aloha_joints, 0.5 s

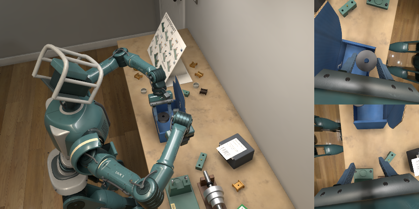R joints 121 66 -104 111 -62 88 -44, 399 -253 160, 0 26 -97, 100 0 0, 70. L joints 98 18 -83 94 -72 78 -24, 417 -55 135, -7 -37 -92, -98 19 0, 57. Torso joints 321. Base. Camera 61 -1007 1203, 24 68 -69, 92 -39 -7
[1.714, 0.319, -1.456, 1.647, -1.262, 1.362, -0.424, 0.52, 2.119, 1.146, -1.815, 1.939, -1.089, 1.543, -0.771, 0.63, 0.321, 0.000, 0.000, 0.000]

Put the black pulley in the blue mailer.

[1.700, 0.310, -1.460, 1.597, -1.272, 1.360, -0.471, 0.43, 2.119, 1.146, -1.815, 1.939, -1.089, 1.543, -0.772, 0.63, 0.321, 0.000, 0.000, 0.000]
